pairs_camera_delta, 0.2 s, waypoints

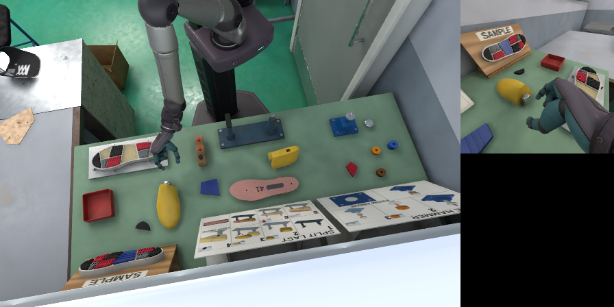R -230 40 1137, 30 78 56, -90 43 -12, 28, tips 16 17 124, 15 77 126, 6 44 74, -10 41 64, -21 38 59. Base. Camera 1999, -6 -35 -93

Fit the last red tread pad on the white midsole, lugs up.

position x=+77 y=+31 z=-19 rotation rx=-2.3 ry=-3.0 rz=-11.5 grip=+1 thumb thumb_x=+0 thumb_y=+0 thumb_z=+0 index index_x=+0 index_y=+0 index_z=+0 middle middle_x=+0 middle_y=+0 middle_z=+0 ring ring_x=+0 ring_y=-1 ring_z=+1 little little_x=+0 little_y=+1 little_z=+1
